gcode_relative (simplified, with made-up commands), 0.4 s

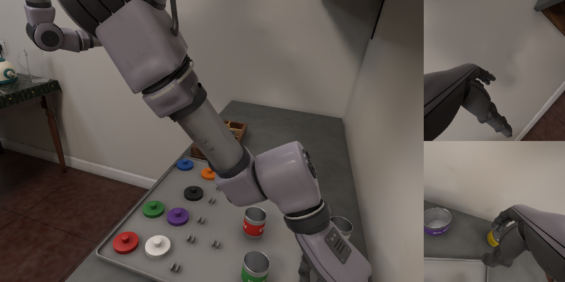R 89 -742 92, 0 0 -100, 7 -100 0, 61, tips 15 9 124, 24 85 125, 5 85 125, -11 40 66, -27 37 60. L 454 349 131, 1 45 -89, -96 -25 -14, 96, tips 15 12 123, 26 -105 124, 5 -106 125, -16 -106 122, -40 -102 103. Base. Camera -246 -785 503, 64 61 -47, 71 -70 5

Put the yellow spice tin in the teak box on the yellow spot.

T1 G91 G1 X-27.3 Y-46.0 Z-2.4 A0.2 B0.0 C-12.2 S61.0
